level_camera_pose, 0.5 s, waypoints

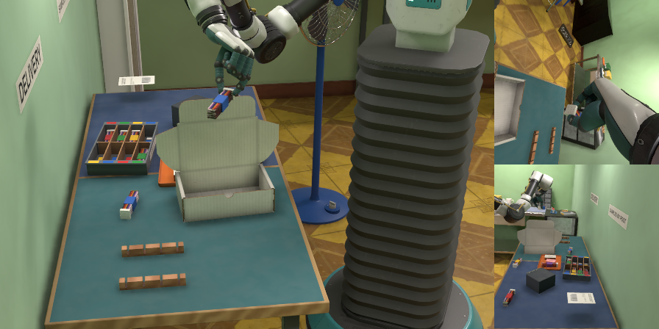R -40 561 1456, -18 89 -43, 93 1 -37, 10, tips 15 27 124, 16 59 125, 6 45 63, -10 43 56, -22 42 51. Base. Camera 881, 0 46 89, 100 1 0
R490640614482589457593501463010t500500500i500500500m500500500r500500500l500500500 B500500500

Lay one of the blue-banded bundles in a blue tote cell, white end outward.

R490640614482589457593501463000t503523493i504480492 B474420496
